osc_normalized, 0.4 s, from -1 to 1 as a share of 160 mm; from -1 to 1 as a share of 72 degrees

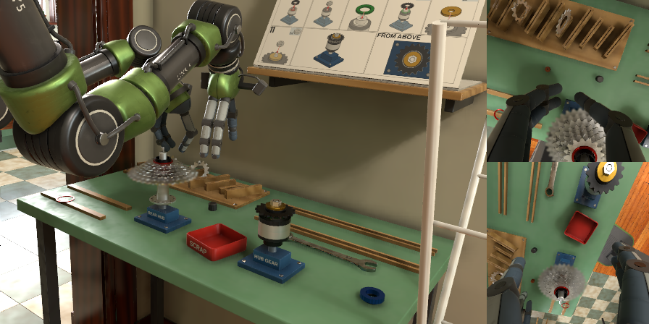R 584 12 200, 0 0 -100, -79 -61 0, 126, tips 0 -75 146, 12 74 147, -12 74 147. L 596 222 142, 16 13 -98, 46 -89 -5, 18, tips 0 18 145, 12 -17 146, -12 -17 147. Base. Camera 50 -757 435, 58 76 -28, 80 -60 5

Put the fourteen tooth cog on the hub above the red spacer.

[0.000, 0.002, 0.000, 0.000, 0.000, 0.000, -1.00, 0.000, 0.000, 0.000, 0.000, 0.000, 0.000, 0.000, 0.000, 0.000, 0.342, 0.363, -0.198, 0.009, -0.127, -0.264, 0.78, 0.000, -0.006, -0.003, 0.000, 0.008, -0.003, 0.000, 0.008, -0.002, 0.000, 0.000, 0.000]
